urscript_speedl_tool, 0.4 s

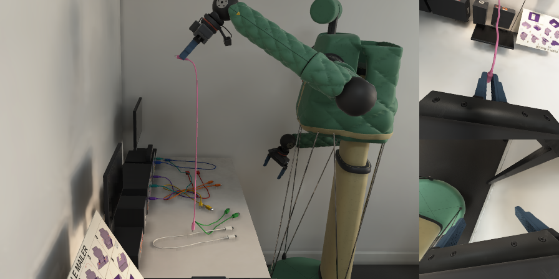R 404 894 2238, -31 93 19, -61 -35 72, 110. L -80 158 1399, -64 77 -4, 6 -1 -100, 11. Base. Camera 889, 1 31 95, 100 -4 0

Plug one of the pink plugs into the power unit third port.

speedl(in_tool([0.000, 0.000, 0.000, 0.00, 0.00, 0.00]), a=5) # right
rq_move(0) # right
speedl(in_tool([0.003, 0.000, -0.002, 0.00, 0.00, 0.00]), a=5) # left
rq_move(255) # left
set_base([0.000, 0.000, 0.000])
